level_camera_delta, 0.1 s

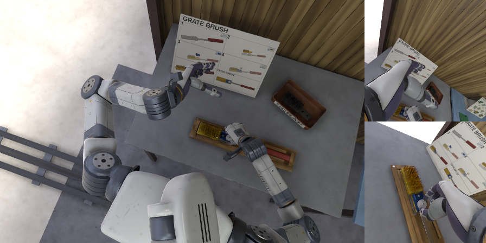R 220 1250 258, 0 100 -1, -39 1 92, 11, tips 14 29 124, 15 67 125, 7 43 67, -10 41 60, -22 41 54. L 108 848 361, 94 35 3, 14 -27 -95, 96, tips 15 12 123, 21 -106 124, 4 -106 125, -13 -107 122, -28 -104 102. Base. Camera 1300, 1 97 26, 100 -1 0

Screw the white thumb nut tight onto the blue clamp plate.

R499501501501558499489t503506499i500495499m500501501r500500501l500500500 L499500501500500500500 B500500500
